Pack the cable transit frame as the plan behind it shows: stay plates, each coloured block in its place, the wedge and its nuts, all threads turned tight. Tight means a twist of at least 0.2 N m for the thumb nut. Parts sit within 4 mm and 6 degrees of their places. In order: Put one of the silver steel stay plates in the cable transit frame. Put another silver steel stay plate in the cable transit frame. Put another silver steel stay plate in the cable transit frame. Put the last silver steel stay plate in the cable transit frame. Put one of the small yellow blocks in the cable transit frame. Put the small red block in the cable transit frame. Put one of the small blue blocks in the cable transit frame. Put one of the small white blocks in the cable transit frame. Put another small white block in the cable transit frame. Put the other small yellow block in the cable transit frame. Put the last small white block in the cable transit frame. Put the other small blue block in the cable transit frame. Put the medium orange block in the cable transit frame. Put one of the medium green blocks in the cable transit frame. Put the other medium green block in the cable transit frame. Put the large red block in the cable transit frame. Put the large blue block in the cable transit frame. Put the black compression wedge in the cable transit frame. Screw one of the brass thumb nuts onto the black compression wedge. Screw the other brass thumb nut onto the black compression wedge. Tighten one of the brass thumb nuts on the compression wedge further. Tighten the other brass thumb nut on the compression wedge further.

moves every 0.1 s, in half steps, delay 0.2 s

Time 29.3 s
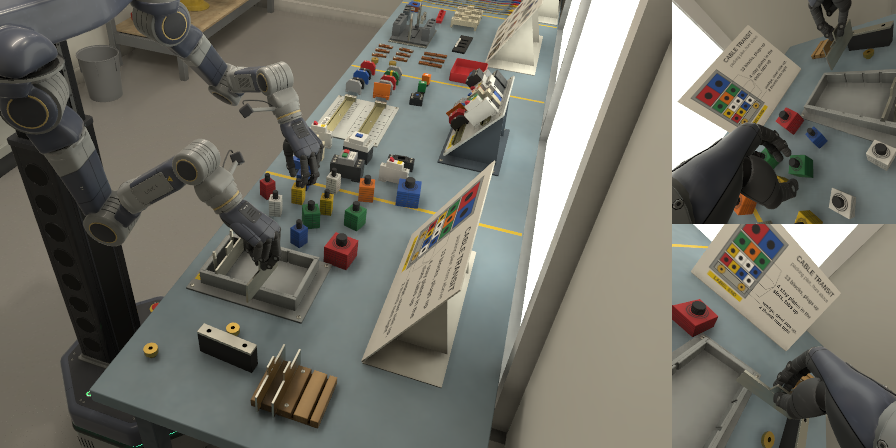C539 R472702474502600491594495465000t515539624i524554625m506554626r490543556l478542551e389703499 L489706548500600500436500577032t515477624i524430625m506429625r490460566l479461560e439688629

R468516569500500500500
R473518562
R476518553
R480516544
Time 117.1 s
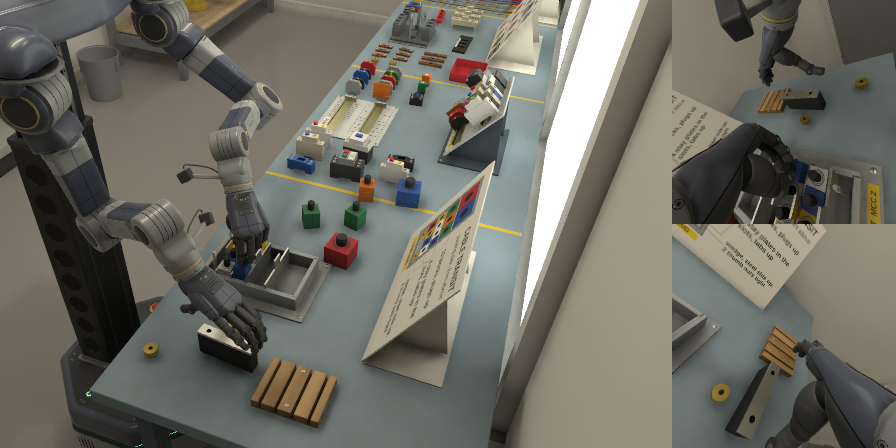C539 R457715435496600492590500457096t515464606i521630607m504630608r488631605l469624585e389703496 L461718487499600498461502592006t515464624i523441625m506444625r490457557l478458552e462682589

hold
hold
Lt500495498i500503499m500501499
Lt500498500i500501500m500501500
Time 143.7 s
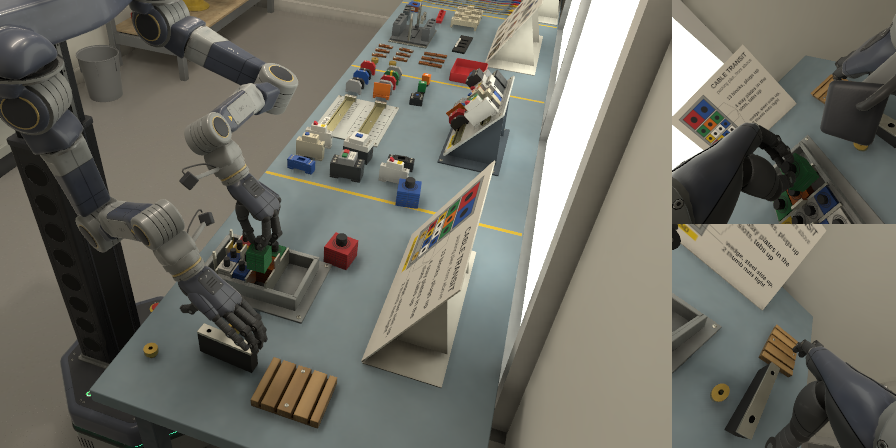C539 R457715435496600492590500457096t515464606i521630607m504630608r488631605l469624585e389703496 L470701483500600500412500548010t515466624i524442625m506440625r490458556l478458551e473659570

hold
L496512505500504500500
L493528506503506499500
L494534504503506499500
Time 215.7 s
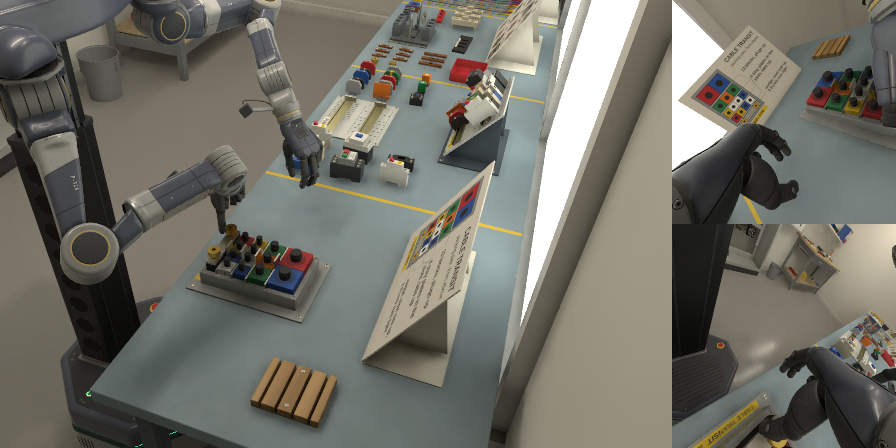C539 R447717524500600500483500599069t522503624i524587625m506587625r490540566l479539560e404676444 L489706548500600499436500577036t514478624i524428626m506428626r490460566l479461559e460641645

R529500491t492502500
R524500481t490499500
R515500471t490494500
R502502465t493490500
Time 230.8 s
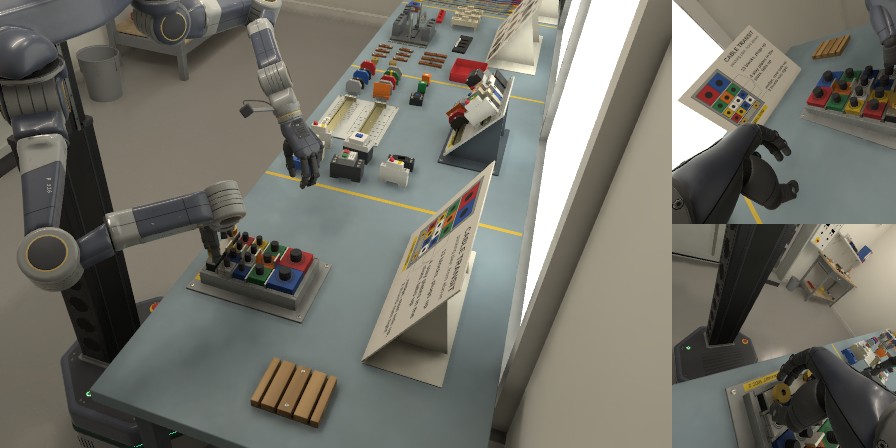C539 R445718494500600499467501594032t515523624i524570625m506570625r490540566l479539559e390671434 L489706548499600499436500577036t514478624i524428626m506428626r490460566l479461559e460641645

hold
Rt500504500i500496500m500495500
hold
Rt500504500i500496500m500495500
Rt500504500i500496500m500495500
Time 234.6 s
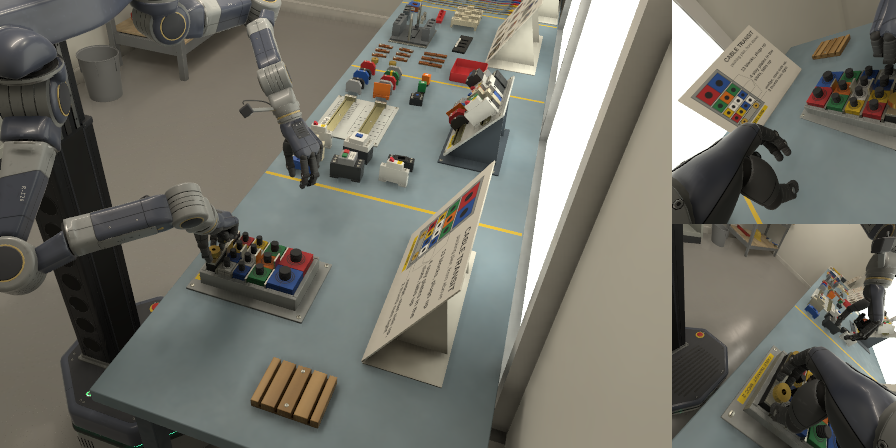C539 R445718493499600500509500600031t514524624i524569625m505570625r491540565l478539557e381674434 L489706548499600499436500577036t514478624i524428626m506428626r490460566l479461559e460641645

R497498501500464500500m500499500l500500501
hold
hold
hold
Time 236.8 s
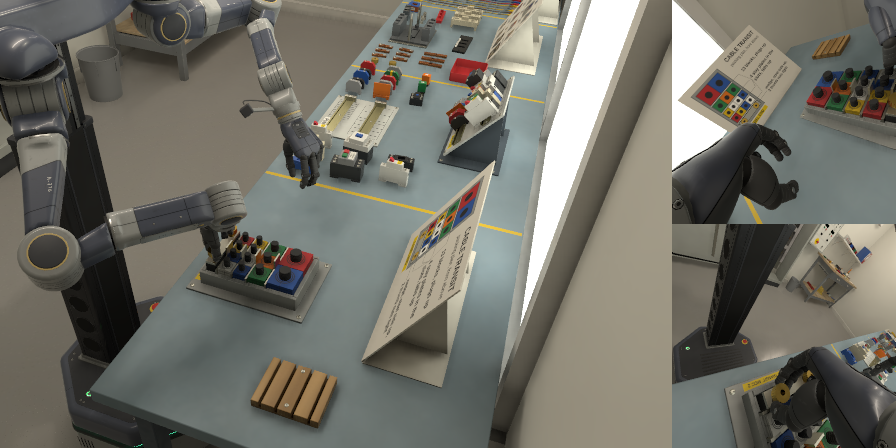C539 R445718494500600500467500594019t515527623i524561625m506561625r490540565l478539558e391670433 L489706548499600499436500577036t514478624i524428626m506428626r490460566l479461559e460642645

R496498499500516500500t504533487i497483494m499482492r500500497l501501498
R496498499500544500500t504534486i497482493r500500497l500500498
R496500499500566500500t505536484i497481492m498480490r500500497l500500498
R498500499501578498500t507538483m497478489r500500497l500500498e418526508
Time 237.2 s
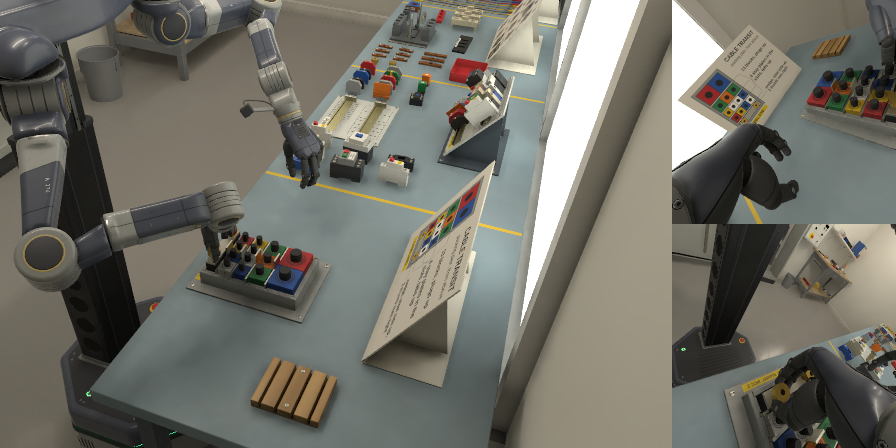C539 R445718494499600500481500598018t513528624i524560625m508561625r490540561l479540555e386672433 L489706548499600499436500577036t514478624i524428626m506428626r490460566l479461559e460642645

R498498499499574497500t511538483l500501498
R501498498500562500500t515538483m494477488r500501498l500501498
R503498497500544500500t519537483i496486494m494476487
hold
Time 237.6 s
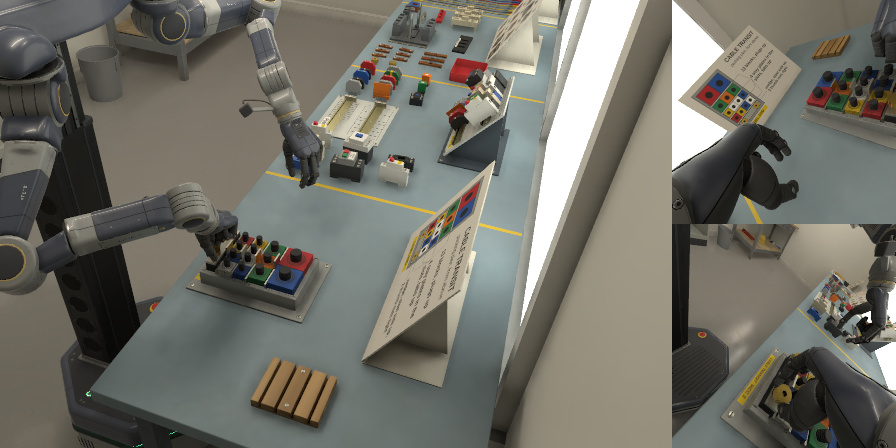C539 R444718494500600500533500594015t503530622i524557624m510562626r490540558l479540552e370678436 L489706548500600499436500577036t514478624i524428626m506428626r490460566l479461559e460642645

Rt522537483i497486494r499501499l500501499
Ri497481491m501480489
Ri497480491m502482490
R490498503i495477490m501486493r500501499
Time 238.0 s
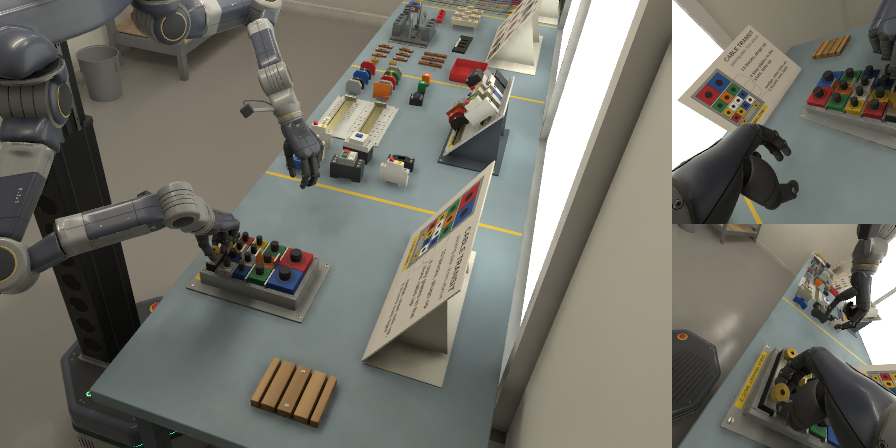C539 R446718493500600500541500591013t510531623i525562625m504556623r490541557l478541551e368679437 L490707548499600499436500577036t514478624i524428626m506428626r490460566l479461559e460641645

hold
R495498502500500500500i492476489m503491495r500502499
R495498502t515535483i492475489m502489494
hold
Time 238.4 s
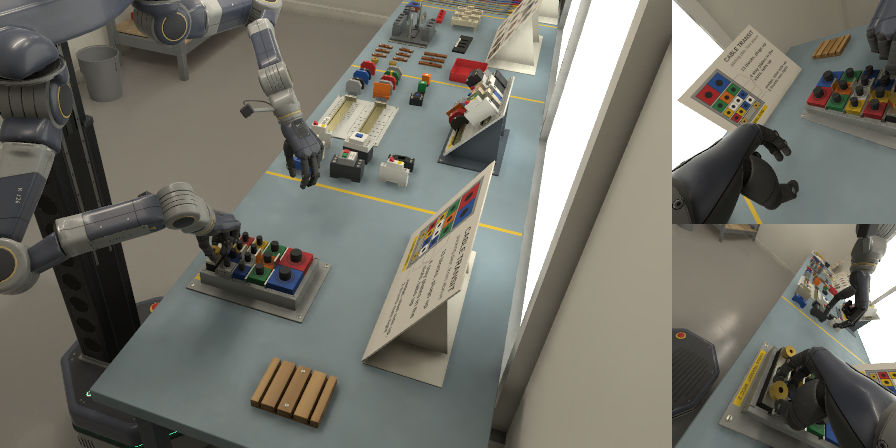C539 R446718493501600500542500591010t513532623i533560625m505553622r490543556l478542551e368679437 L490707548499600499436500577036t514478624i524428626m506428626r490460566l479461559e460641645

Rt514535483i488474488
Rt513534483i496473488
hold
Rt510529488i498478491m499496498
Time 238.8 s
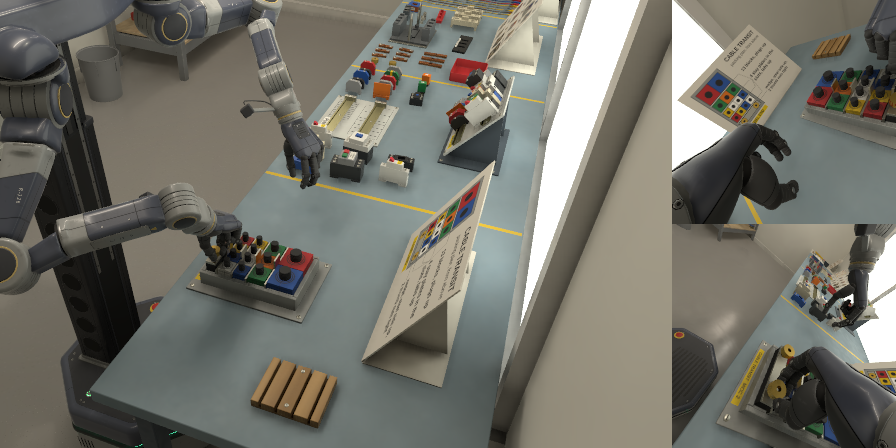C539 R447718493501600500542500591009t515532623i524564626m506548620r490543556l478542551e368679437 L490707548499600499436500577036t514478624i524428626m506428626r490460566l479461559e460641645

Rt504511497i498491497m500502501
Rt499499500i498500500m501505503
Rt500497500i498501500m501506502
Rt500496500i499502500m501507502
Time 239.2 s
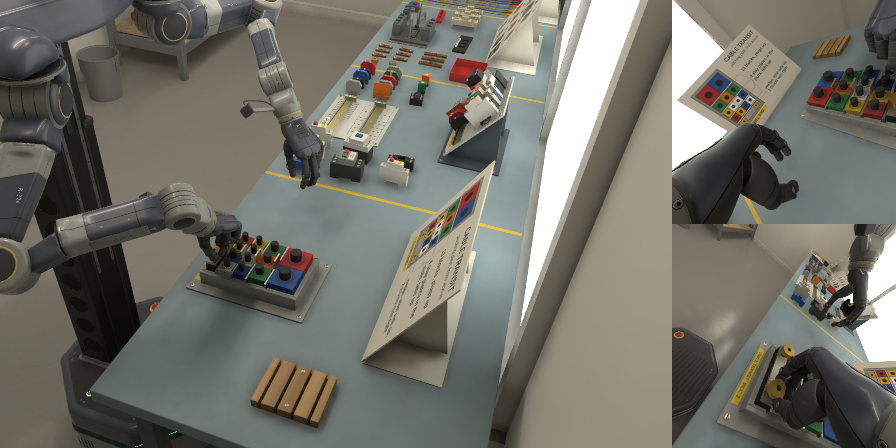C539 R447718492501600500542500591012t514531623i523566626m506549620r490543556l478542551e368679437 L489706548499600499436500577036t514478624i524428626m506428626r490460566l479461559e460641645

Rt501496500i499503500m500508502
Rt501494501i499505499m501519504r500500503l500500502
Rt501496501i500504499m501523505r500500504l500499504
Ri501502499m501525505r500499504l501498506
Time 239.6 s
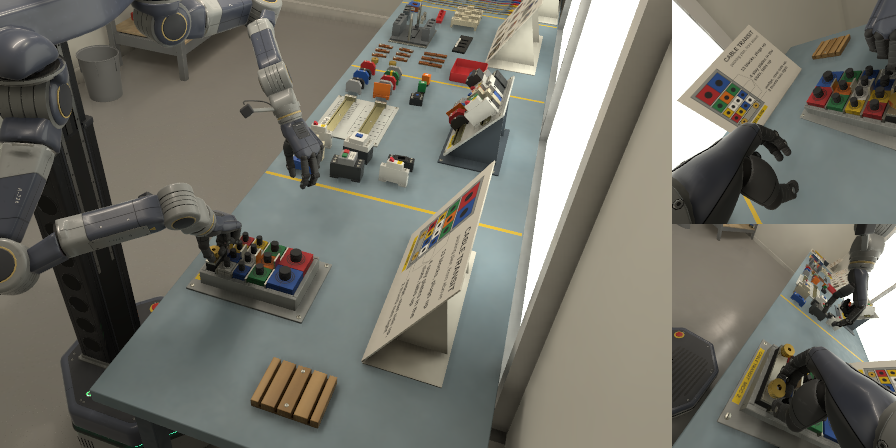C539 R446718492501600500543500590020t515526623i522570626m506553620r490543557l478542551e368679437 L489706547499600499436500577036t514478624i524428626m506428626r490460566l479461559e460641645

Ri501498500r500498506l500499504
R499500502500496500500i501497500m500506502r500497504
R497500503500484500500r500498503l500500502
R492500505499466502500m500504503r500500502
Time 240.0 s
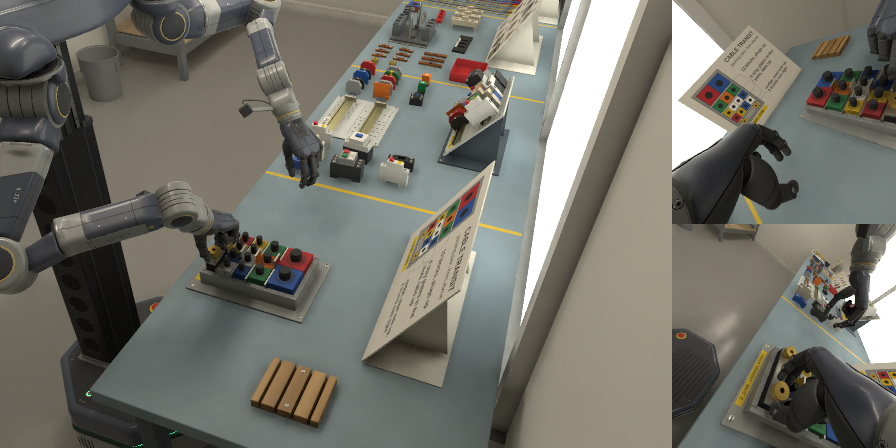C539 R445718493501600500541500591032t515524624i523570626m506571624r490541563l478540557e368679437 L489706548500600499436500577036t514478624i524428626m506428626r490460566l479461559e460642645

R491502507499444502500r500500502
R496500505500426500500m500502501
R499498502500420500500m500496499l501499501
R499498502500424500500e586468493
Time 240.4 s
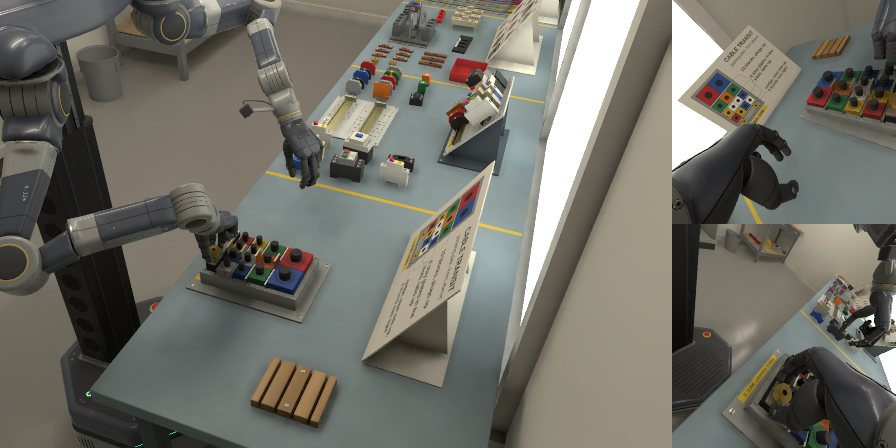C539 R444718494500600500504500600033t515524624i523569625m506574627r490540566l478540558e379675434 L489706548499600499436500577036t514478624i524428626m506428626r490460566l479461559e460642645

R497498501500450500500m500496499
R498498499
hold
R497500501500500500500
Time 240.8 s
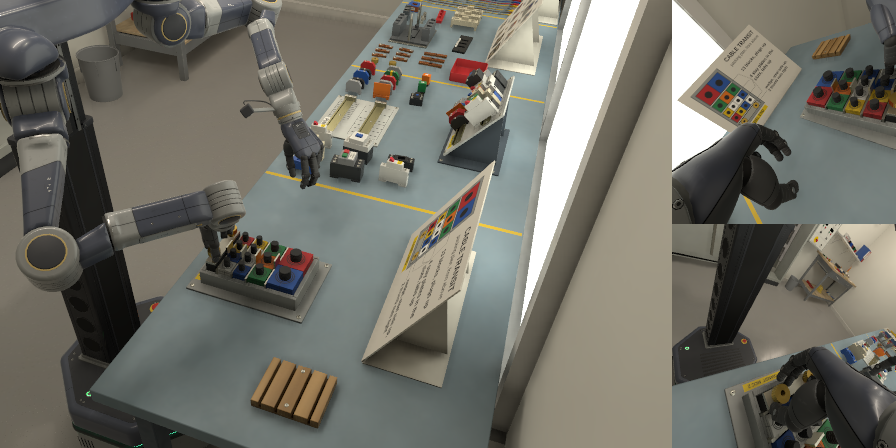C539 R445718494500600500467500594031t515524624i523569625m506569625r490540566l479539559e391670433 L489706548499600499436500577036t514478624i524428626m506428626r490460566l479461559e460642645

R497500501
Rt500502500i500496500m500497500
Rt500504500i500495500m500495500
Ri500495500m500495500
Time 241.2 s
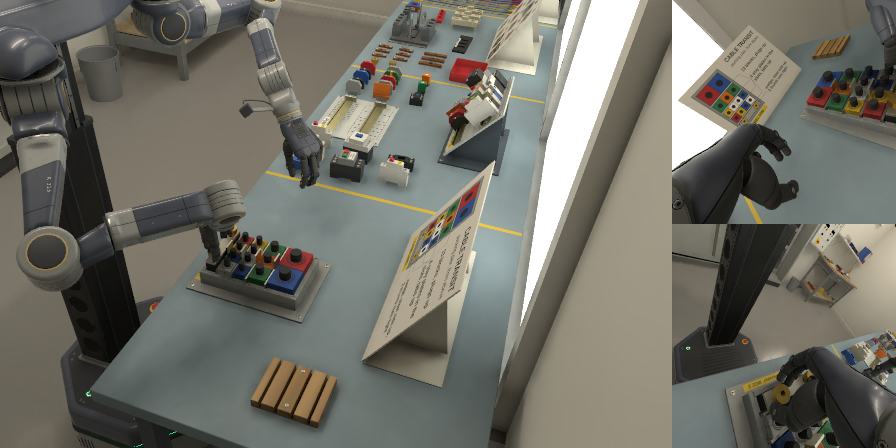C539 R444718494500600500466500594029t515524624i523569625m506569625r490540566l479539559e391670433 L489706548499600499436500577036t514478624i524428626m506428626r490460566l479461559e460642645

Rt500499500i500495500m500495500
Ri500495500m500495500
Ri500495500m500499500
Ri500494500
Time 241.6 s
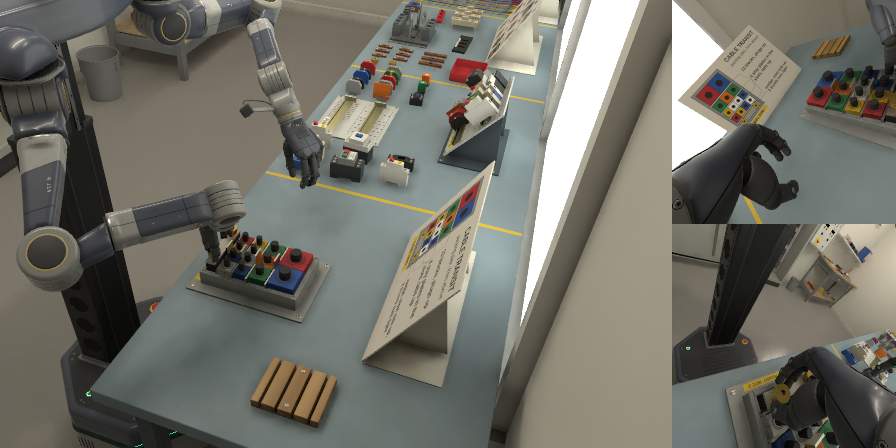C539 R444718494500600500467500594023t515524624i524562626m506563626r490540566l479539559e391670433 L489706548499600499436500577036t514478624i524428626m506428626r490460566l479461559e460642645

Rt500507499i500497499m500496499
Rt502522494i498490496m500489495r500501498l500500498
Rt503534487i497484492m499483492r500500497
R498500499500504500500t503529490i497486494m499486493l501500497
R498498499500528500500t502527490r500500497
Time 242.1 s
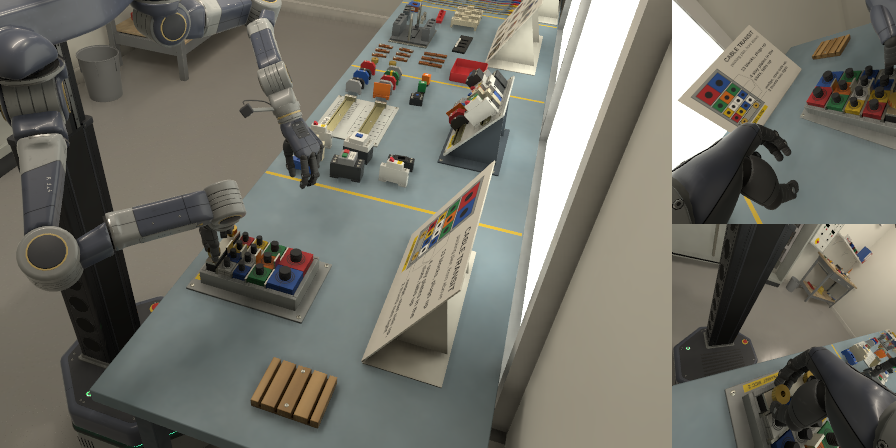C539 R444718494500600500467500594018t515527624i524559625m506561625r490540564l479539558e391670433 L489706548499600499436500577036t514478624i524428626m506428626r490460566l479461559e460642645

R500498500500554500500r500500497l501501497
R500500500501572498500t505531488i497485494m499484492r500500497e424524504
R498498499501578498500t507529489i498486494r500500497l500500498
R500498500500570500500t510532487i497485493m499482491r500501497l500500498
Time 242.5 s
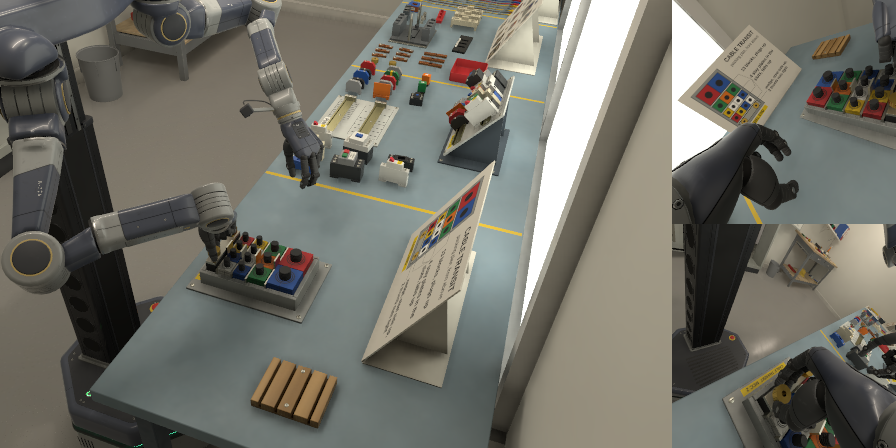C539 R444718494500600500508500600017t509528623i523558625m505562625r490540560l479540554e380674434 L489706548499600499436500577036t514478624i524428626m506428626r490460566l479461559e460642645

R503498499500556500500t514535485i497484493m500479489l500500498
R503498499501534498500t517537483m500477488r500501498l500501498
R503498499499514497500t519536483
Rt520536484i495485493m499477488r499501498l500501499
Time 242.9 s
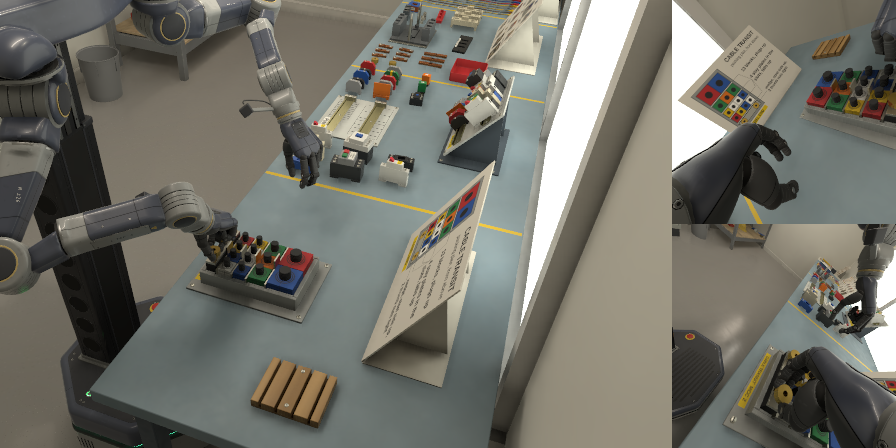C539 R444718494500600501540499592015t504530622i525556624m506563625r490541558l479540552e368679437 L489706548499600499436500577036t514478624i524428626m506428626r490460566l479461559e460642645

hold
Rt522537483i495484493m496476487r499501499l500501499
R501498498
Rt517532487i497487494m500481490r500501500
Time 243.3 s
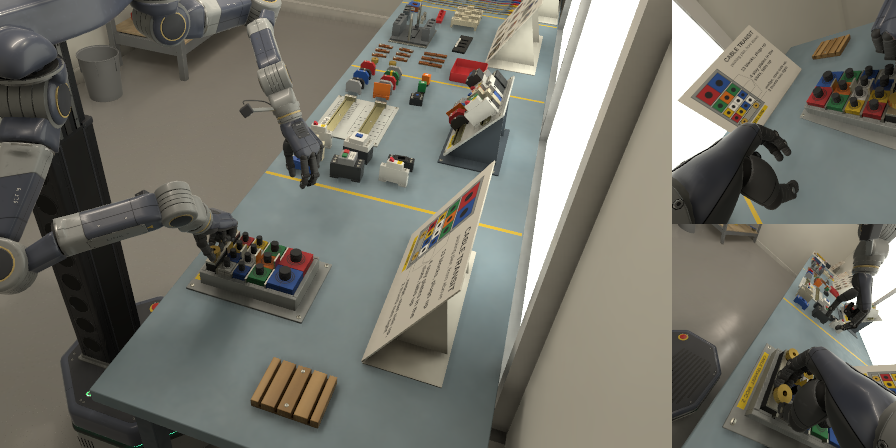C539 R444718494500600500541500591016t505529623i524557624m505563625r490542556l478541551e368679437 L489706548500600499436500577036t514478624i524428626m506428626r490460566l479461559e460642645

Rt497512496i498495498m500492497
R502496490t485481506i501505501m499503501r500499500l500499500
Rt485479506i501505501m499505501r500499500
R503496486t486479505i501506501m499506501
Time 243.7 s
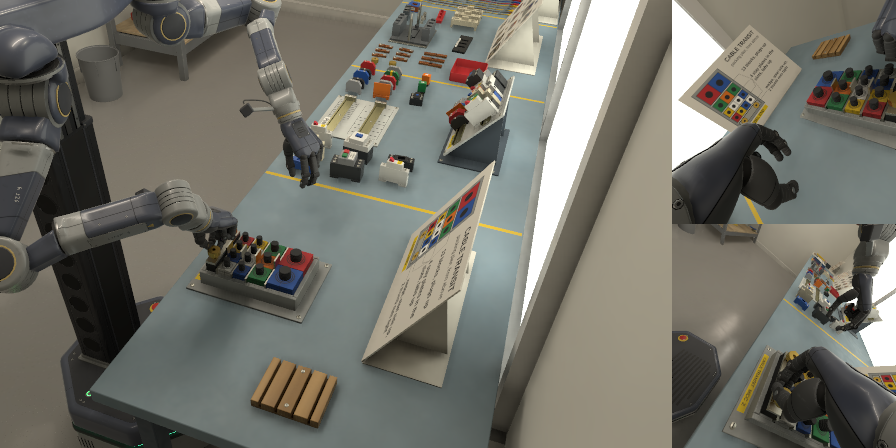C539 R444718496500600501541499591000t525545618i523555624m506560625r490542556l478541551e368679437 L489706548499600499436500577036t514478624i524428626m506428626r490460566l479461559e460642645

Rt486479504i501505500m500506500
R506500483t484475504i500510501m500506500r500499504l501499502
R506500483t485473505i500509501l501499505
R505498481t483470504i499507501r500499507l501499504
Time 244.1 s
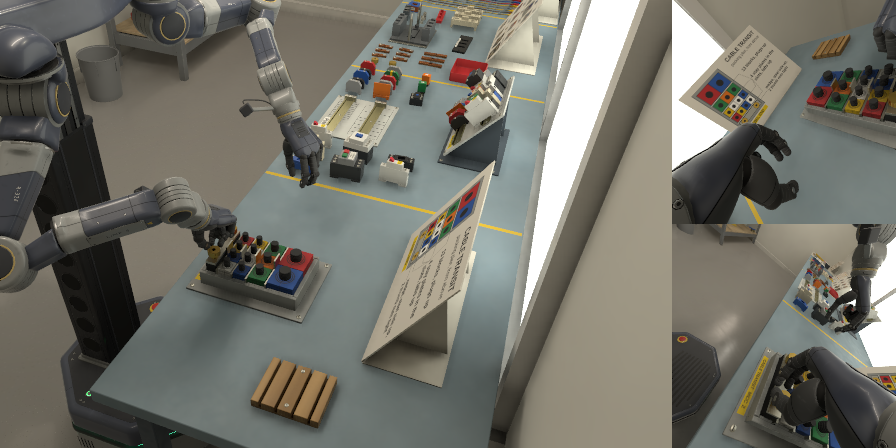C539 R444717496500600501541499591010t524540620i524563624m505568625r490541557l478540551e368679437 L489706548499600499436500577036t514478624i524428626m506428626r490460566l479461559e460642645

R505492481t481469503m501501500
R500482494t491489500r500500504l500500504
R499478508499490502500t504507501i500501500r500500502
R501482520500480500500t508512501r500500502l500500503
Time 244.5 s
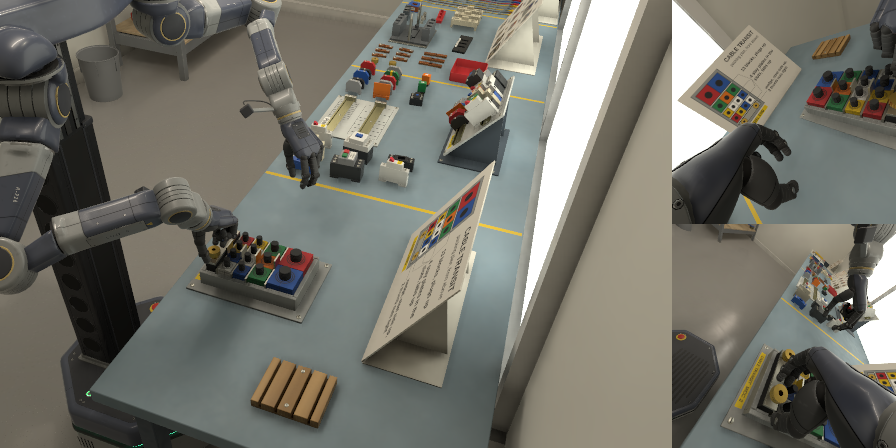C539 R445715493500600500542500591045t506510624i524569625m506570625r490540564l478539556e368678436 L490707547499600499436500577036t514478624i524428626m506428626r490460566l479461559e461642645

R505490527500472500500t507511500
R509496529500468500500l501500501
R511498529500464500500e562484495
R508500531500464500500e563484497
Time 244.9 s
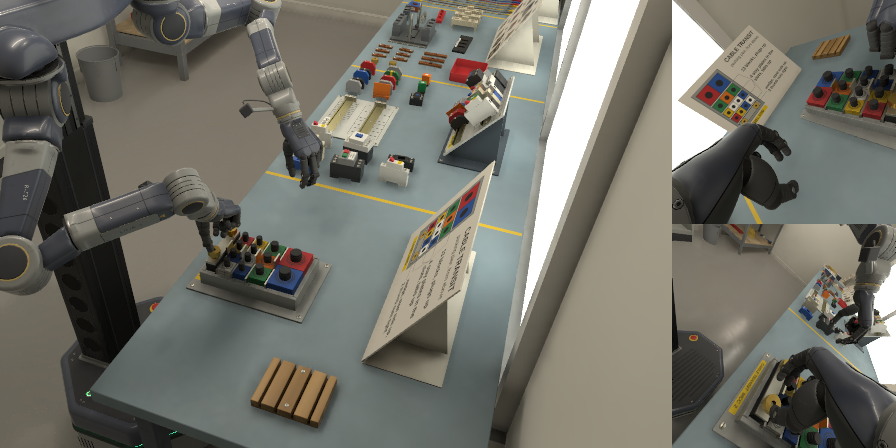C539 R446712499500600500520500598033t515523624i524570625m506570625r490540566l479539559e378676435 L489706548499600499436500577036t514478624i524428626m506428626r490460566l479461559e460642645

R508500531500464500500e561486503
R508498531500464500500
R508498531501466498500
R508500531500466500500
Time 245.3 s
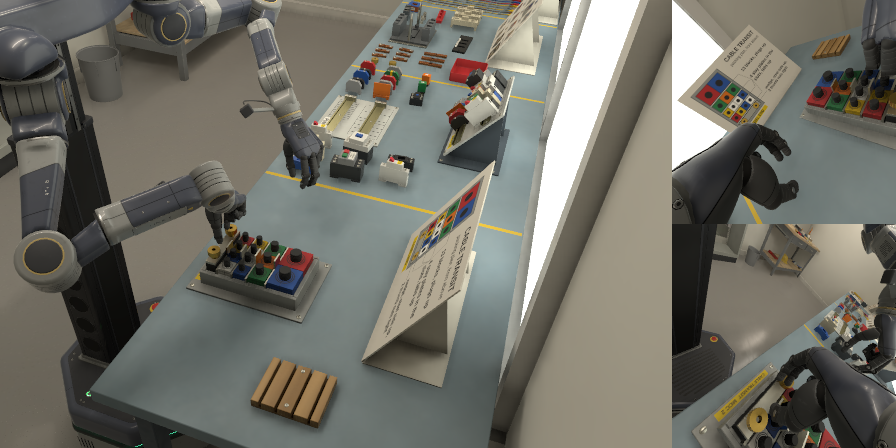C539 R449712505500600500496500600032t515523624i524570625m506570625r490540566l479539559e392672435 L489706548499600499436500577036t514478624i524428626m506428626r490460566l479461559e460641645

R509502529500466500500
R509504527500468500500
R504518518500478500500
R499534508
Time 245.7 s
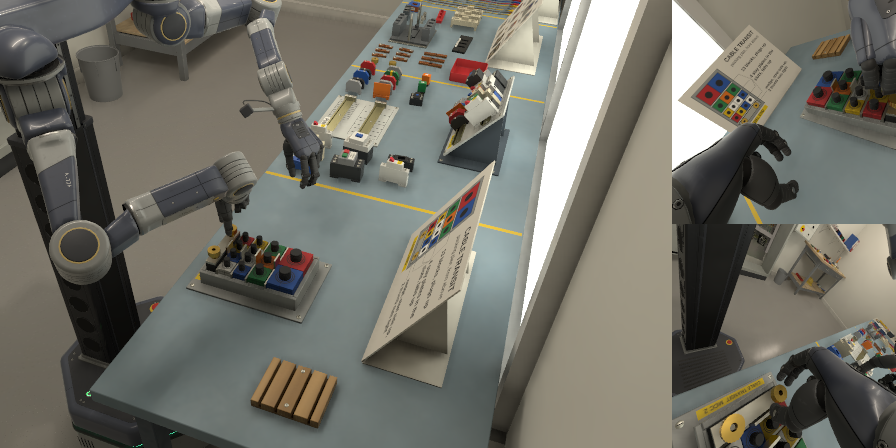C539 R451713511500600500471500596032t515523624i524570625m506570625r490540566l479539559e404670439 L489706548499600499436500577036t514478624i524428626m506428626r490460566l479461559e460641645

R497528501501498498500
hold
hold
hold
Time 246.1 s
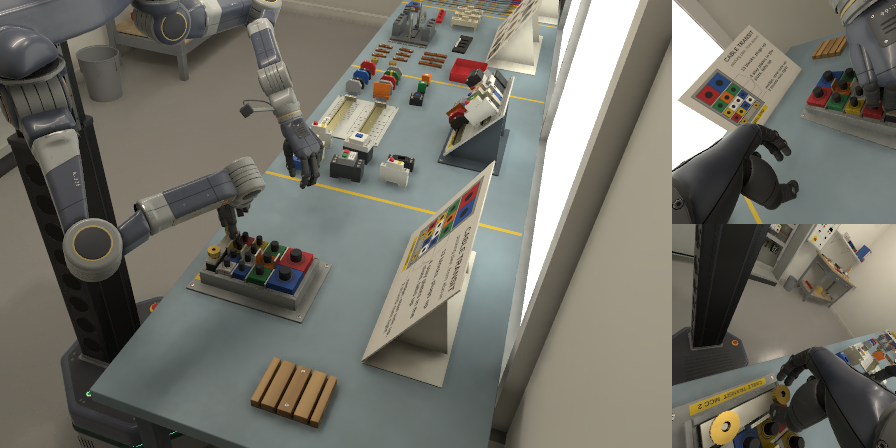C539 R451718513500600500466500594032t515523624i524570625m506570625r490540566l479539559e405672441 L489706548499600499436500577036t514478624i524428626m506428626r490460566l479461559e460641645

hold
hold
hold
R498498499
hold
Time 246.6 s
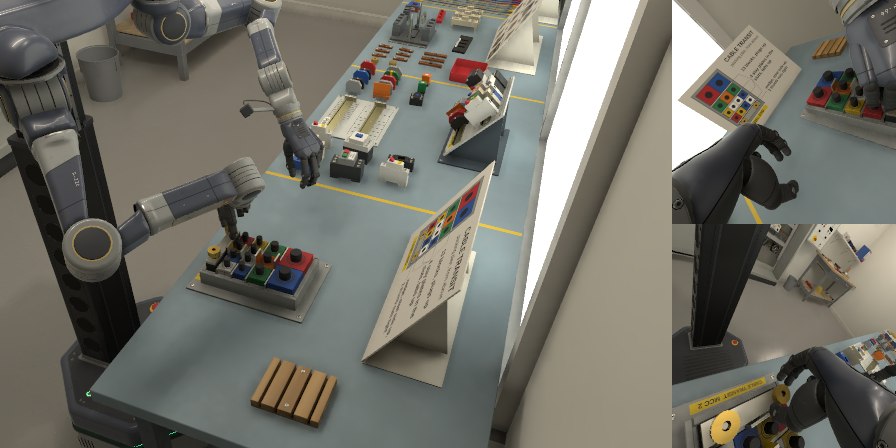C539 R451718513500600500467500594032t515523624i524570625m506570625r490540566l479539559e405672441 L489706548499600499436500577036t514478624i524428626m506428626r490460566l479461559e460641645

hold
Rt500502500i500497500m500496500
Rt500504500i500495500m500495500
Ri500495500m500495500
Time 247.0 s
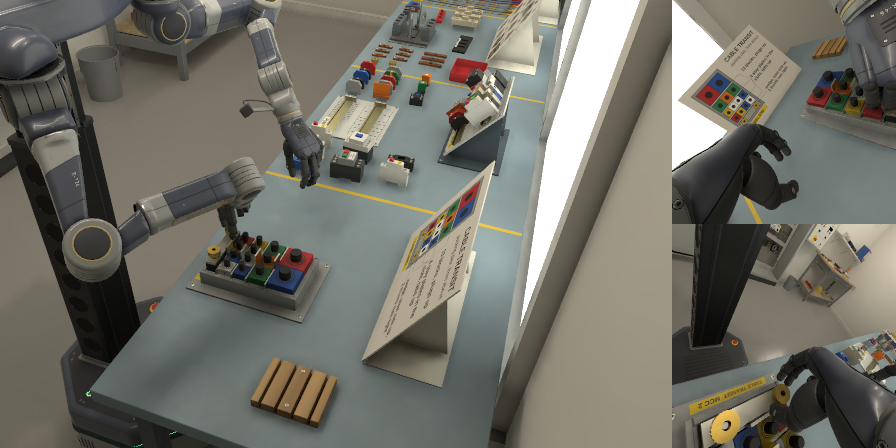C539 R451718512500600500467500594031t515524624i524570625m506570625r490540566l479539559e405672441 L489706548499600499436500577036t514478624i524428626m506428626r490460566l479461559e460641645

Rt500501500i500495500m500495500
Rt500499500i500495500m500495500
Ri500495500m500495500
Ri500495500m500500499
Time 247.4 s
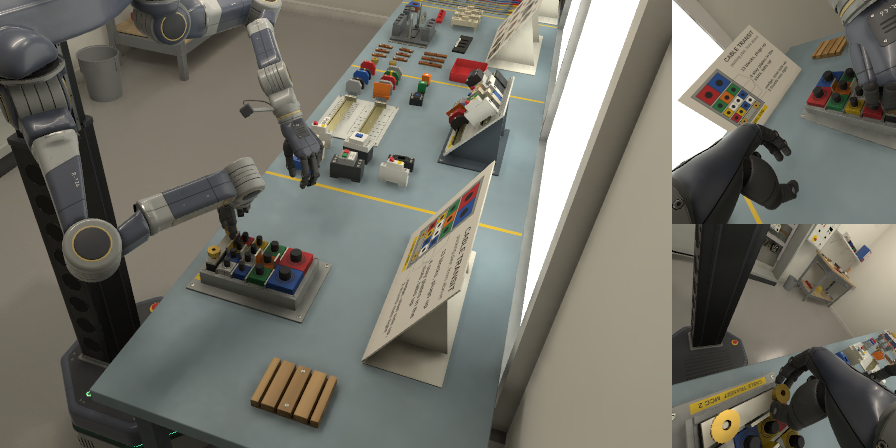C539 R451718512500600500467500594023t515525624i524563625m506564626r490540566l479539559e405672441 L489706548499600499436500577036t514478624i524428626m506428626r490460566l479461559e460641645

Rm500501499
Rt501515497i499494498m499492497r500500499l500500499
Rt503528491i498488495m499486495r500500497l500500497
R498498499500504500500e501494496
R498498499500526500500t503529489i497486494m500486493r500500497l501500497e478504490
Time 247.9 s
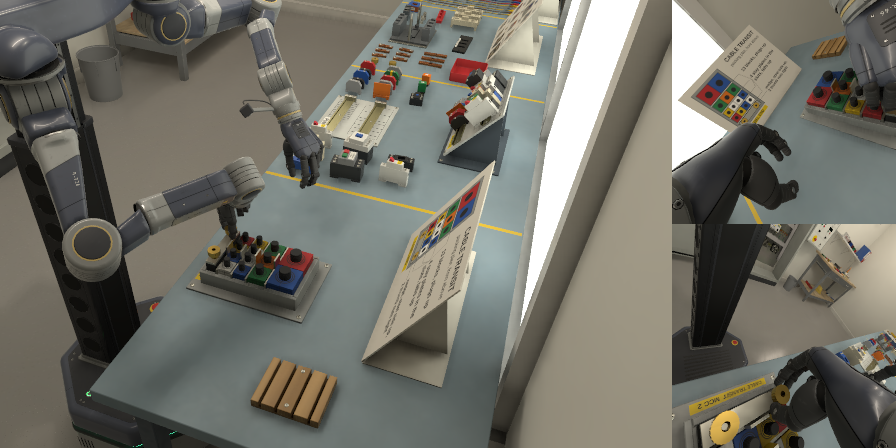C539 R451718513500600500467500594020t515526624i524560626m506562625r490540565l479539559e405672441 L489706548499600499436500577036t514478624i524428626m506428626r490460566l479461559e460641645

R498498499500554500500r500500497l501501498
R496498499500572500500t503528490l501501498
R496498499500578500500m499485493r500500497l500500498e428526493
R498498499500570500500t506530488i497486494m498483492l500500498
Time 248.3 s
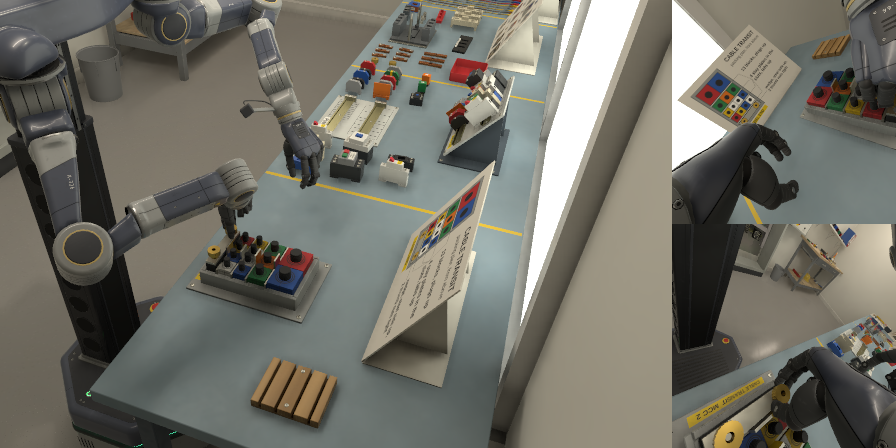C539 R451718513500600500494500600018t514528624i524559625m507562625r490540561l479540555e395676439 L489706548499600499436500577036t514478624i524428626m506428626r490460566l479461559e460642645

R498498499500556500500t509534486i497484493m498480491r500501497l500500498
R498498499501532498500t510537483i497482492m498478489l500501498
Rt511538483r500501498
R499498497500502500500t512538482m498477488r500501498l500501499
